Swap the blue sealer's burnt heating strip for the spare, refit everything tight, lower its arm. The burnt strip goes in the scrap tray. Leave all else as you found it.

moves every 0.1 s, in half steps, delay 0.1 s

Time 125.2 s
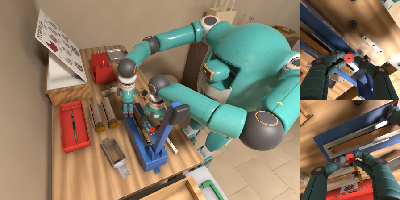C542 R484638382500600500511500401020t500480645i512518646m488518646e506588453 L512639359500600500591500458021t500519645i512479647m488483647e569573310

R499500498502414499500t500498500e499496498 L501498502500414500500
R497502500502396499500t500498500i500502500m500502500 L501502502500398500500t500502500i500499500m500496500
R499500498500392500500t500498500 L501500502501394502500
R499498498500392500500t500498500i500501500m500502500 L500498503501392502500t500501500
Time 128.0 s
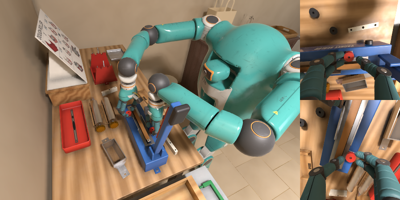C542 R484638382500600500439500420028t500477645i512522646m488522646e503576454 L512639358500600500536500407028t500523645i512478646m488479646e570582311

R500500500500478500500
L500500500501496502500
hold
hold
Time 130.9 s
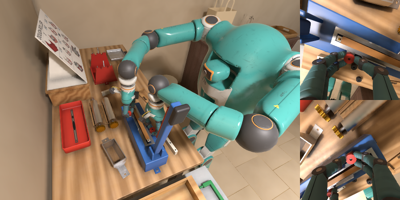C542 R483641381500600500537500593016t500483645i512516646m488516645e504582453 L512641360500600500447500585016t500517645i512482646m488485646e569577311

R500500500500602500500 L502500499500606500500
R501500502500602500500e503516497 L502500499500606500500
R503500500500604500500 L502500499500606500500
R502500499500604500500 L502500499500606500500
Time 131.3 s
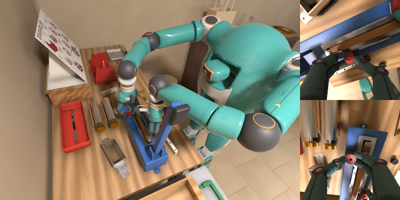C542 R483641382500600500592500540016t500483645i512516646m488516645e505585453 L512641360500600500524500597016t500517645i512482646m488485646e569576311

R502500499500602500500 L502500499500606500500
R502500499500604500500 L502500499500608500500
R502500499500604500500 L500500500500608500500
R502500499500602500500 L500502500499606498500
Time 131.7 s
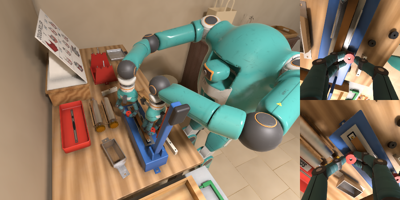C542 R483641382500600501596500472016t500483645i512516646m488516645e505586453 L512641359500600500581500558016t500517645i512482646m488485646e569575310

R502500499498602501500 L500500500499606498500t500481492i500517493m500514495
R502500499498604501500 L500500500500606500500t500480491i500518492
R502500499498596501500 L499500498500598500500m500515494
R502500499500560500500 L500500500499562498500
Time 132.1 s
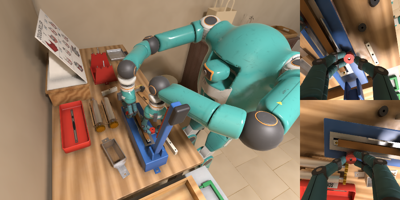C542 R483641382500600500550500413016t500483645i512516646m488516645e506588453 L512641359500600500599500483016t500517645i512482646m488485646e569574310

L501500502499522498500
hold
R500500497498500501500
L501500502502500499500
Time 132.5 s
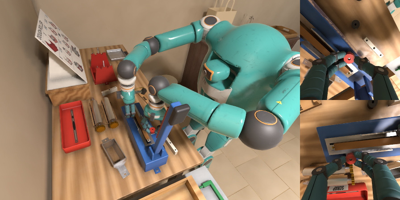C542 R483641382500600501534500406016t500483645i512516646m488516645e506589453 L512641359500600500594500465016t500517645i512482646m488485646e569573311

hold
hold
R500496497t500516493i500489496m500490496 L501496502500500500500t500485494i500514495m500510496
R500492497t500505498i500496499m500496499 L501492502t500495498i500505499m500504499
R500488497t500499500i500501500m500501500 L501488502t500501500i500499500m500499500
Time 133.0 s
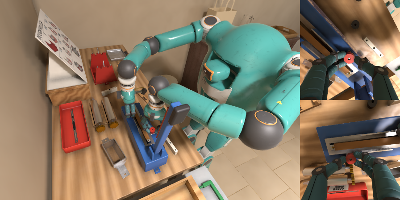C542 R483641382500600500534500406016t500483645i512516646m488516645e506589453 L512641359500600500594500465016t500517645i512482646m488485646e569573311

R500484497500494500500t500498500i500502500m500502500 L501486502500492500500t500502500i500498500m500498500
R502486499500466500500t500498500i500503500m500503500 L501488502500454500500t500503499i500497499m500497499
R502498499500434500500m500502500 L503496500500414500500t500502500
R500506500500420500500t500498500i500503500m500502500 L503504500500406500500t500502500i500499500m500496500
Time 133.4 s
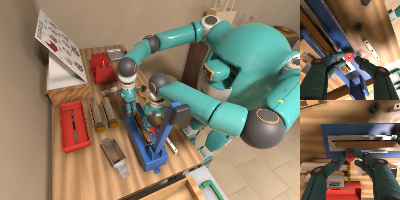C542 R484638382500600500556500417022t500480645i512519646m488519646e506587453 L512639359500600500600500498022t500520644i512479646m488482646e569573311

R497502500500420500500t500498500m500502500 L501502502501414502500t500502501i500499501
R500500500502420499500t500498500i500502500m500502501 L501500502501418502500m500497501
R502498499502418499500m500502501 L500500500500416500500
R500500497500418500500e499498498 L498500501500406500500t500501500
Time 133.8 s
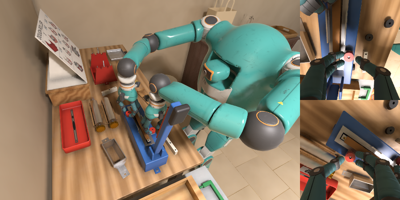C542 R483639382500600500591500458026t500478645i512521646m488521646e505585453 L513639359500600500586500551026t500522645i512478647m488479646e569573310

R499500498500418500500 L498500504500396500500
R502500499500420500500 L500500503500392500500
R500498500500420500500 L498500501500390500500
R501502502500418500500 L498502501500392500500
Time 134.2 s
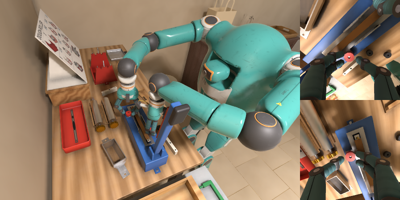C542 R483638381500600500598500518027t500477645i512522646m488522647e505584453 L512639360500600500525500597027t500523645i512478647m488479647e569574311

R502500499499418498500 L498500501501390502500e498498501
R502498499500418500500 L497498503501390502500
R500500500500420500500 L497500500500392500500
R501502502502420499500 L497502500500390500500
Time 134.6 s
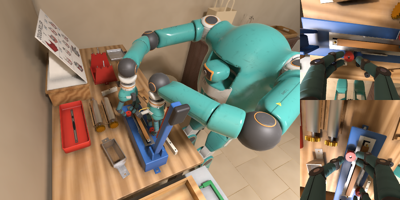C542 R484638381500600500564500577027t500477645i512522646m488522647e504582453 L512639360500600500438500578027t500523645i512478647m488479647e569575311

R501500502500418500500 L497500500500390500500
R500498500500418500500 L499498498500390500500
R502500499500420500500 L499500498500392500500
R503500500500420500500 L499500498500392500500
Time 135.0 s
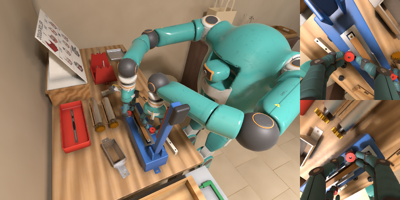C542 R484638381500600500508500600027t500477645i512522646m488522647e504581453 L511639360500600500400500507027t500523645i512478647m488479647e568576311

R501500502500420500500 L497500497500390500500
R498500501500430500500 L499500496500390503500
R500500500500440500500 L500500497500390503500
R501500502500446500500 L502500499500392500500
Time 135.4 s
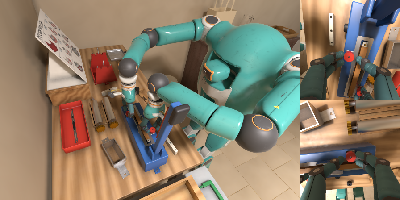C542 R484639382499600500461500592027t500477645i512522646m488522647e504580454 L511639359499600500421499439027t500523645i512478647m488479647e569577311

R501500502500446500500 L502500499502392499500
R498500501502446499500 L500500497501392502500
R500500500502446499500 L500500497500392500500
R500500500500446500500 L503500497500390500500
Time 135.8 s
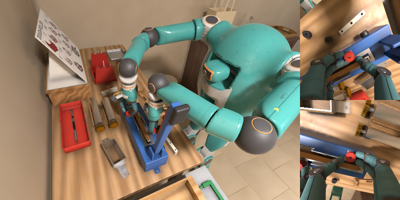C542 R484639382500600500427500569027t500477645i512522646m488522647e504579454 L511639359500600500490500400027t500523645i512478647m488479647e569579311

R498500501499450498500 L503500500501396502500
R498498501500470500500 L501500502501436502500
R500500500500490500500 L500500500500478500500
hold
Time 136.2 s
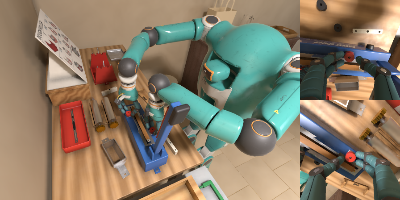C542 R484638382500600500411500545027t500477645i512522646m488522647e503578454 L512639359500600500548500412027t500523645i512478647m488479647e570581311

hold
R501508502t500504500i500496500m500496500 L500508500t500496500i500505500m500504500
R503514500t500505500m500495500 L502516499m500505500
R503512500i500496500m500495500 Lt500496500i500506500m500505500
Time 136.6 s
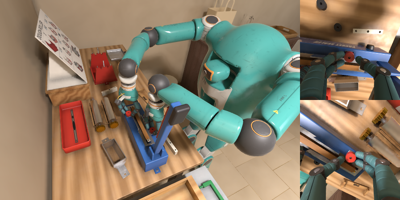C542 R484640382500600500411500545024t500479645i512520646m488520647e503578454 L512640359500600500548500412024t500521645i512480647m488480647e570581311

R500504500t500504500i500501500m500495500 L500504500t500496500i500501500m500505500
Rt500505498i500496498m500495498 Lt500499500i500502499m500501500
Rt500518492i500485495m500486494 Lt500487495i500511496m500510496
Rt500523489i500480493m500482492 Lt500476487i500521491m500519491
R500500500500508500500 L500500500500506500500t500472485i500524490m500522490
